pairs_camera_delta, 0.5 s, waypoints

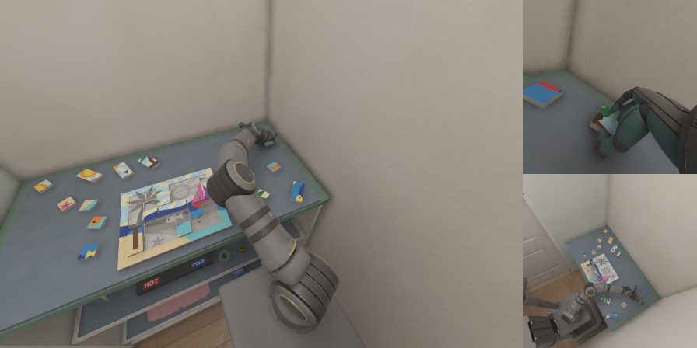R 26 -151 892, -10 30 95, 85 -47 24, 24, tips 13 14 91, 13 64 91, 5 37 57. Base. Camera 583, 0 -67 -74

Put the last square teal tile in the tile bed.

position x=-62 y=+14 z=-64 rotation rx=+0.1 ry=+0.3 rz=+0.4 grip=-4 thumb thumb_x=+0 thumb_y=+2 thumb_z=-1 index index_x=+0 index_y=-3 index_z=-1 middle middle_x=+0 middle_y=+0 middle_z=-2 | base forward=+0 left=+0 turn_left=+0.0
